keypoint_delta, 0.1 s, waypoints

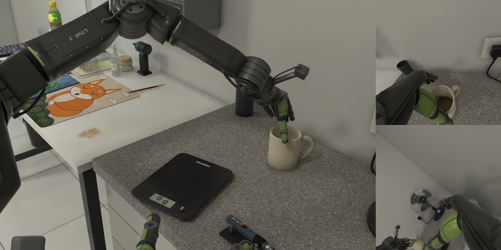R 9 351 356, 41 5 91, 91 3 -41, 96, tips 15 -12 123, 21 106 124, 4 106 125, -13 107 122, -28 104 102. L 253 513 905, 35 93 -11, -31 0 -95, 96, tips 15 12 123, 21 -106 124, 4 -106 125, -13 -107 122, -28 -104 102. Camera 623, 0 49 87, 100 0 0

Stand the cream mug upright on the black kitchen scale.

R500500500500500499500500500 L500536499500500500500500500
